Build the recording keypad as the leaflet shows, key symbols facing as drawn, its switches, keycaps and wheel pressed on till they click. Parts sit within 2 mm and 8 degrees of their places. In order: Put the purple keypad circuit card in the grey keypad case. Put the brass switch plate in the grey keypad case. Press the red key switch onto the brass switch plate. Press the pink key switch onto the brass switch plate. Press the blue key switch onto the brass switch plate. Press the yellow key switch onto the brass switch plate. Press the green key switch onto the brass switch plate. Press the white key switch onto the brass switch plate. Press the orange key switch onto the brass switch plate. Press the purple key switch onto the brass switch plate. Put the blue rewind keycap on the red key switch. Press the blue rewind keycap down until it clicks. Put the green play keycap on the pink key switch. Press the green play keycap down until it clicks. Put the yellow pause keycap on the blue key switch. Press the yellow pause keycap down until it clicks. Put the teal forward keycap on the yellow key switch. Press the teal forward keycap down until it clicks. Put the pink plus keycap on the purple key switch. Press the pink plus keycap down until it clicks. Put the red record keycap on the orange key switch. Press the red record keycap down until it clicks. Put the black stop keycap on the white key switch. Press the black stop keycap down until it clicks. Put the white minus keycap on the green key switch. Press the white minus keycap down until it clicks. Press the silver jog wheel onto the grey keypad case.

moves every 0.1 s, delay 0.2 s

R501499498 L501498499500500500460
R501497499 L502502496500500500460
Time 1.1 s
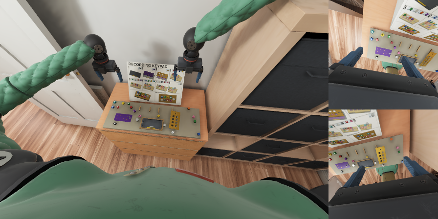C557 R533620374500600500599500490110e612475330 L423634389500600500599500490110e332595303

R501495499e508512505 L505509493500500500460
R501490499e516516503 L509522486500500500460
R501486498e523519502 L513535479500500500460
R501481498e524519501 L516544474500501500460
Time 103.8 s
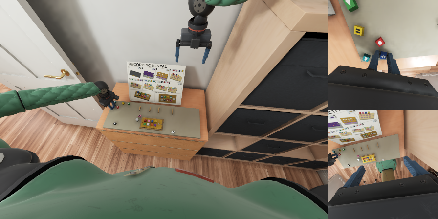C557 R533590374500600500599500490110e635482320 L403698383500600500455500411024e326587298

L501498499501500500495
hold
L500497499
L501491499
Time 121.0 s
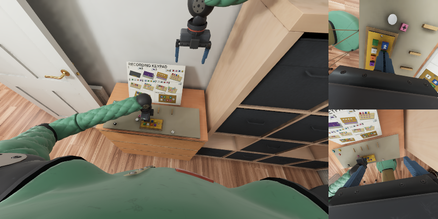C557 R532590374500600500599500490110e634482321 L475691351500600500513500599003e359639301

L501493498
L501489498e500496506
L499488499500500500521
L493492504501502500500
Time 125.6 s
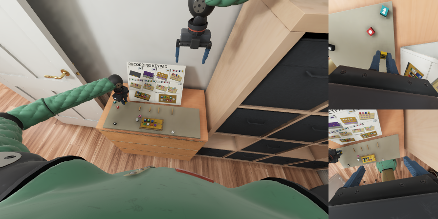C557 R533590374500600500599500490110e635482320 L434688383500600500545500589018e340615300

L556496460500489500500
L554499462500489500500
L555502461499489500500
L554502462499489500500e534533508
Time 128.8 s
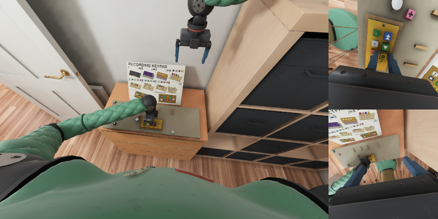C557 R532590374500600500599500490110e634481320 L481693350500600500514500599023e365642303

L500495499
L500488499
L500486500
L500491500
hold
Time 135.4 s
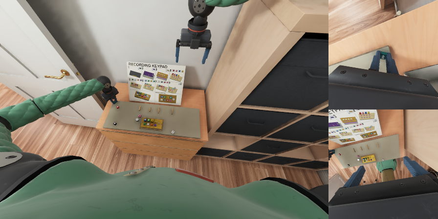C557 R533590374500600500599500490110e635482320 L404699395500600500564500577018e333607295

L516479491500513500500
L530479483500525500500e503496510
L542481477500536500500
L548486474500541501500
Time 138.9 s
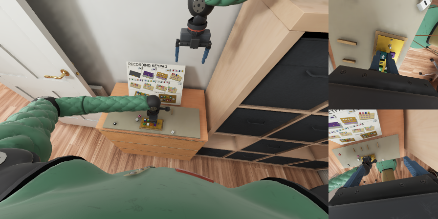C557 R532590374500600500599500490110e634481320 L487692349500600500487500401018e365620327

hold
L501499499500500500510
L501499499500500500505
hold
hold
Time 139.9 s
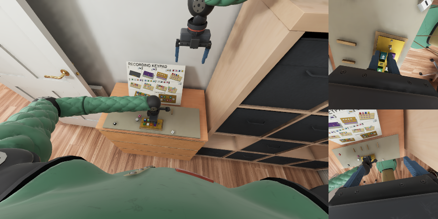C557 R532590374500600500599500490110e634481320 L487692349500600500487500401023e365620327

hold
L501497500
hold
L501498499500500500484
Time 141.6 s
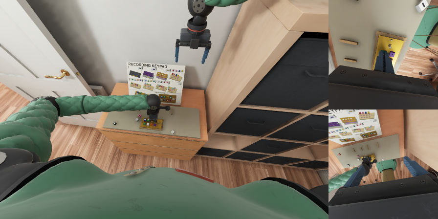C557 R532590374500600500599500490110e634482321 L487691350500600500487500401003e365620328

L500490499
L499489499501500500521
L492493501500501500500
L482498506
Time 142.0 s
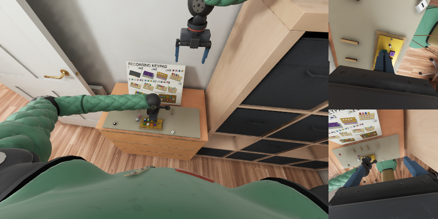C557 R532590374500600500599500490110e634481320 L487688349500600500487500401003e364618327

L464501515500501500500
L450503521500502500500
L445502524500502500500
L452502520500502500500e473477485
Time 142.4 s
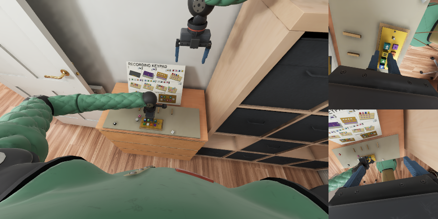C557 R532590374500600500599500490110e634481320 L477688354500600500485500401024e354612322

L465503515
L479505508501501501500
L492507503
L498507501
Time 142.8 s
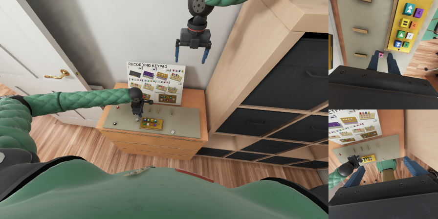C557 R533590374500600500599500490110e635482320 L460690362500600500483500401024e345605317

L501505499500500500500
L500503499
hold
hold
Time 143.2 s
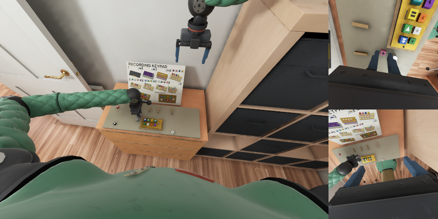C557 R533590374500600500599500490110e634482320 L458693362500600500482500402024e345606316

hold
hold
hold
L498503499500502500500
L495508500500504500500
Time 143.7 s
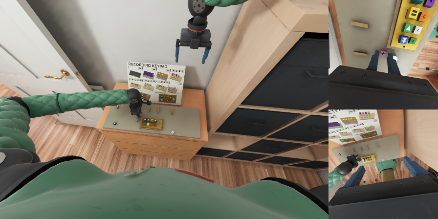C557 R533590374500600500599500490110e635482320 L458693362500600500483500402024e345606316

L495510500500504500500
L498509500
L500507499
L501504499500500500495
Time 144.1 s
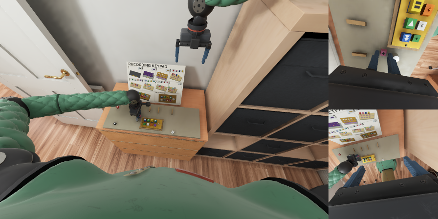C557 R532590374500600500599500490110e635481320 L456697363500600500478500402024e345607315

hold
hold
hold
L501498499500500500496
hold
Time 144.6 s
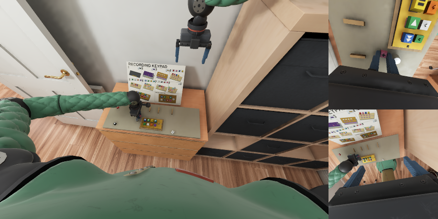C557 R533590374500600500599500490110e635482320 L456699363500600500478500402019e345607315

L501497499
L501488499
L501477498501499500497
L504474496501494500500
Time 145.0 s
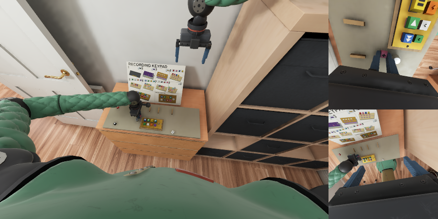C557 R533590374500600500599500490110e635482320 L456698363500600500478500402018e345607315

L509478493500486501500
L518488487499474501500
L524495483500464500500e515519505
L528497480500458500500e517523504
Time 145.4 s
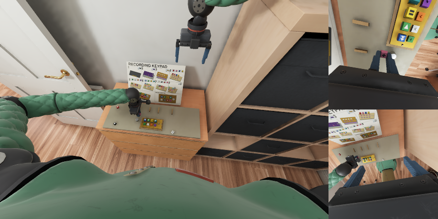C557 R533590374500600500599500490110e635482320 L459689361500600500492500400018e345607316

L529496480500457500500
L529497479500457500500
L529499478500457500500
L528500479500458500500
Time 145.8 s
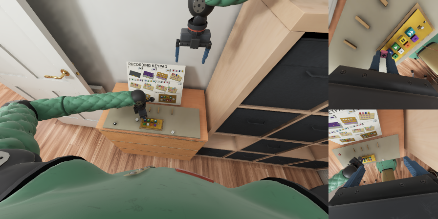C557 R532590374500600500599500490110e634482320 L469688353500600500549500413018e352617316

L528500480500457500500
L526500482500460500500
L524500483500465500500e522527495
L517500488501475500500e516518497
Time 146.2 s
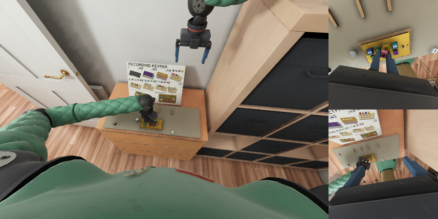C557 R532590374500600500599500490110e634482320 L480688345500600500590500456018e360630313

L510500492501484500500
L505502496500492500500
L502505498
L500505499
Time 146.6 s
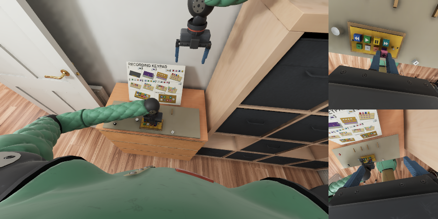C557 R532590374500600500599500490110e634482320 L486689341500600500599500487018e364636311

L500502499
L500500499
hold
hold
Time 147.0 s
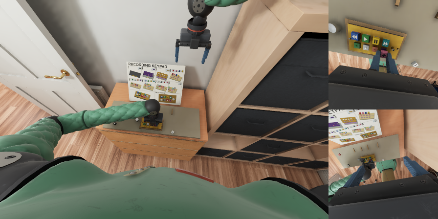C557 R532590374500600500599500490110e634482320 L486691341500600500599500487018e365637310

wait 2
L500500500
L500502500
hold
L500501499
L500501499
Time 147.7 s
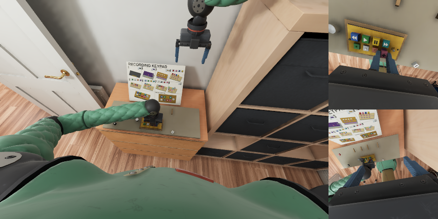C557 R532590374500600500599500490110e634482320 L486692341500600500599500487018e365637310

L500503499
hold
hold
hold
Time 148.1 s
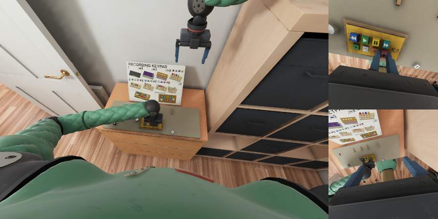C557 R532590374500600500599500490110e634482320 L486693341500600500599500487018e365637310

L501499499501500500510
L501499499501500500505
L500499499500500500500
hold
L500498499
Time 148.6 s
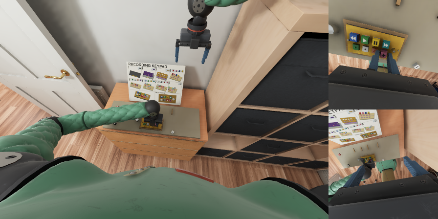C557 R532590374500600500599500490110e634482320 L486693341500600500599500487023e365637310

L501491499
L501486500
L501488502
L501494503
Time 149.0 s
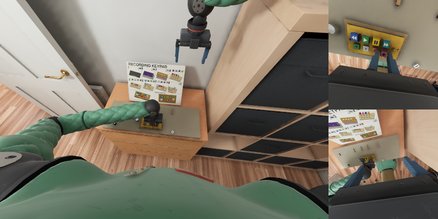C557 R532590374500600500599500490110e634482320 L486690341500600500599500487023e364637310

hold
hold
hold
L500499499500500500484
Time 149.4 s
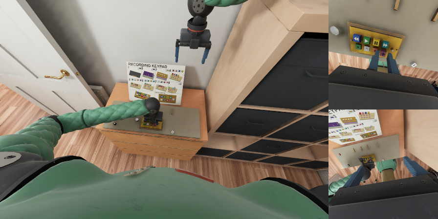C557 R532590374500600500599500490110e634482320 L486689343500600500599500487023e365636311

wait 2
L501499499
L501500499
L501502499
L500505499
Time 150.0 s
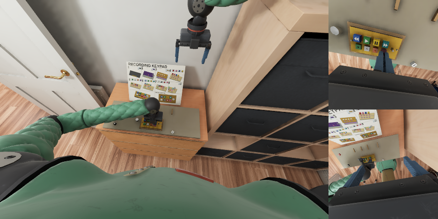C557 R532590374500600500599500490110e634482320 L486689343500600500599500487003e365636311

L500508499
L500507499
L500507499
hold
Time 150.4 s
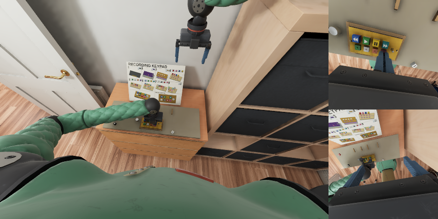C557 R532590374500600500599500490110e634482321 L486691343500600500599500487003e365637311

hold
L500500499
L500494499
L500490499
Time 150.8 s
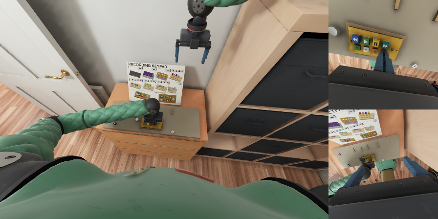C557 R532591374500600500599500490110e634482321 L486691343500600500599500487003e365637311

L499488499500500500528
L493491502500501500500
L483494508500502500500
L466496518498503501500e476477499
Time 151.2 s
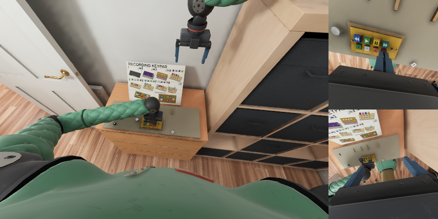C557 R532590374500600500599500490110e634481320 L486688343500600500599500487003e364635311

L452497525497505501500e468469497
L445497530497506501500
L443497530497506500500
L445497529497506500500
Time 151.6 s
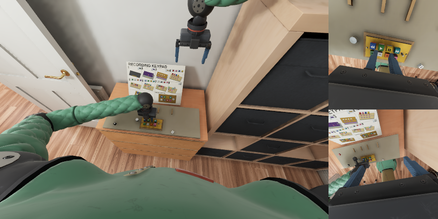C557 R532590374500600500599500490110e634482320 L471686351499600497598500481031e351624309

L443498530497506501500
L445499529497506501500
L445499529498506501500
L444500530498506502500e485477496
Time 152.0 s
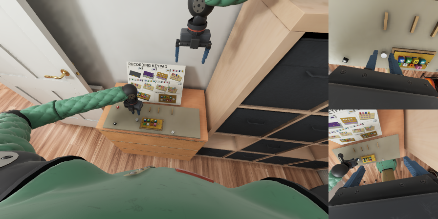C557 R533590374500600500599500490110e635482320 L448686364498600493596500473031e340612304

L445502529497506502500
L449504527497506501500
L456505523498505501500
L468506516499503501500
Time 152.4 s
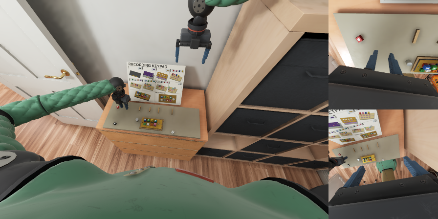C557 R533590374500600500599500490110e635482320 L425687376496599489594500465031e334603301

L480507510500502501500
L491508504
L497507501
L500505499
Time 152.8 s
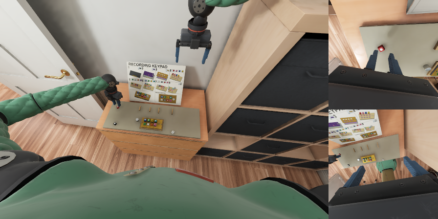C557 R533590374500600500599500490110e635482320 L413691383495599487592500461031e333602300

L501502499
L501500499
L501499499
hold
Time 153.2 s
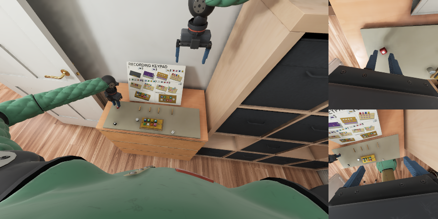C557 R533590374500600500599500490110e635482320 L412693383495599487592500461031e333603300

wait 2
L500503496
L499507493
L499510493
L500510496
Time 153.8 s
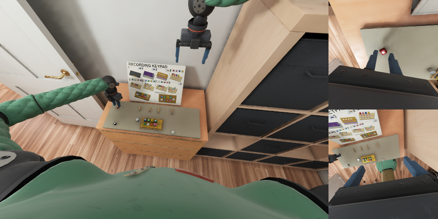C557 R533590374500600500599500490110e635482320 L412694382495599487592500461031e333603299

L500507498
L501503499500500500495
L501500500
hold
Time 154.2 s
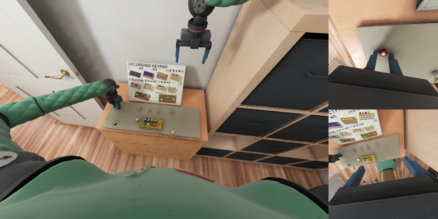C557 R533590374500600500599500490110e635482320 L412698381495599487592500461031e333604299

hold
L501498499500500500496
hold
hold
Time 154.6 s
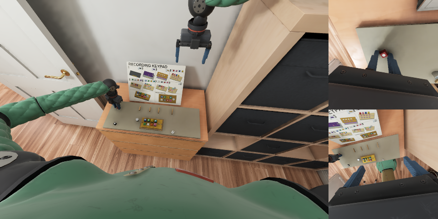C557 R533590374500600500599500490110e635482320 L412699381495599487592500461024e334605299

L500493499
L501486498500500501497
L508479494500502501500
L517477489500504500500
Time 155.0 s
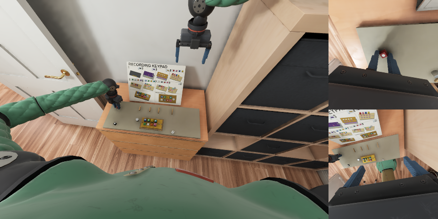C557 R533590374500600500599500490110e635482320 L412696381494599487592500461024e333604299

L531479481500507500500e506501510
L544481474500509500500
L552486471500510500500
L553490469500511500500
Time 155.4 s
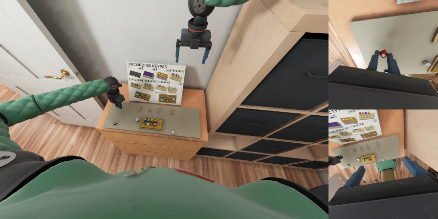C557 R533590374500600500599500490110e635482320 L423688374493599488588500453024e334603301

L553495469499511500500
L552497470499511500500
L553499469500511500500
L552500469500511500500e529523521
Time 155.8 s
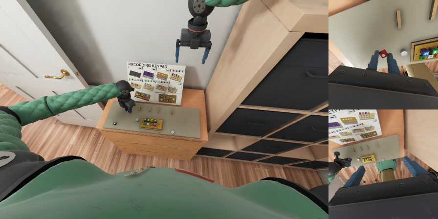C557 R533590374500600500599500490110e635482320 L444686362491599489580500440024e341611307

L552500469500511500500
L552501470500511500500
L549501472500510500500
L542501475499509500500
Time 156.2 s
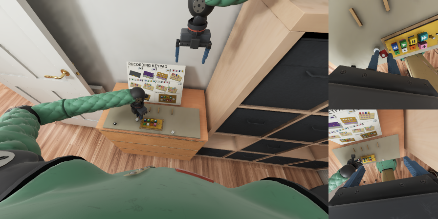C557 R533590374500600500599500490110e635482320 L465686350490599491569500428024e353620314

L530502482500507500500
L520503488500504500500
L509504494
L502505497
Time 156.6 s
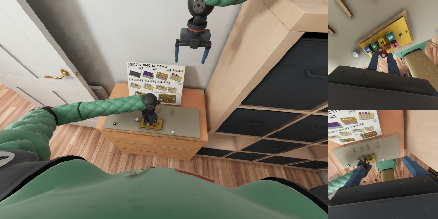C557 R532590374500600500599500490110e634481320 L478688342489599491562500421024e362627318

L500504499
L501503499
L501501499
hold
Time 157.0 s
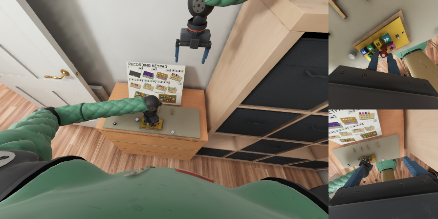C557 R532590374500600500599500490110e634481320 L479690342489599491562500421024e363628318

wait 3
L501500499500499500500
L501502499500497500500
L501503499501497500500
L500503499
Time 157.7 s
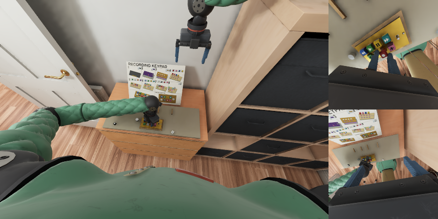C557 R532590374500600500599500490110e634481320 L479691342489599491563500422024e363629318

L500503499
L500503499500500500500
L501502499
hold
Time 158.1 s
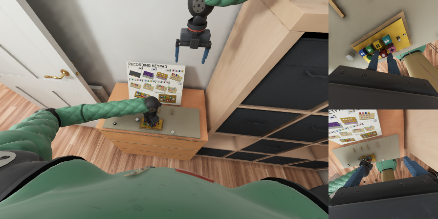C557 R532590374500600500599500490110e634481320 L479692342489599492564500423024e363629317

hold
L500498499
L500496499
L501496500
L502498500500501500500
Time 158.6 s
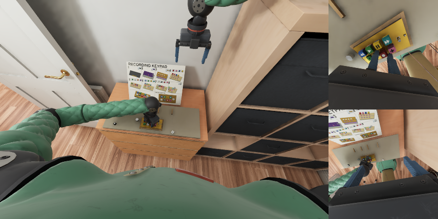C557 R532590374500600500599500490110e634482320 L479692342489599491564500423024e363629317

L501501499
L501502499
L500502499
hold
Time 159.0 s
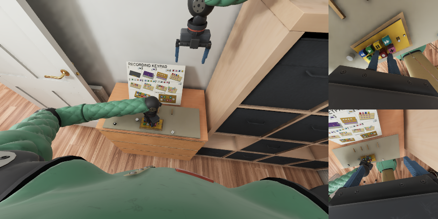C557 R532590374500600500599500490110e634481320 L479692342489599491563500423024e363629317

hold
hold
L501498499500500500504
hold
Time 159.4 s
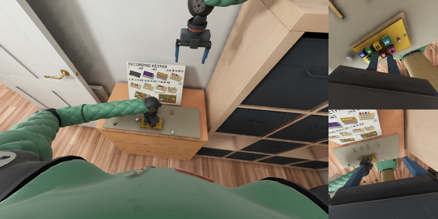C557 R532590374500600500599500490110e634481320 L479693342489599491563500423024e363630317

L501497499
L501492499
L501486499501500499500
L502488501505500494500e491493498
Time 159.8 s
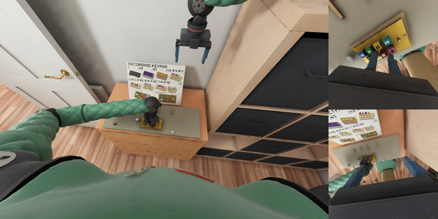C557 R532590374500600500599500490110e634481320 L479692342489599491563500423028e364629317

L503495501509500489500e484493490
L502499501507500492500
L501499499503500496500
L501498500
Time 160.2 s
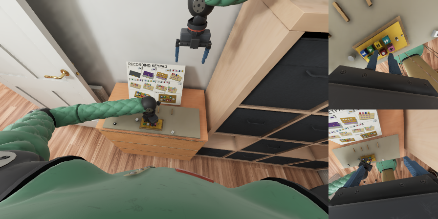C557 R532590374500600500599500490110e634481320 L480689343499600500563500423028e358627314

L501499500500500500479
hold
hold
hold
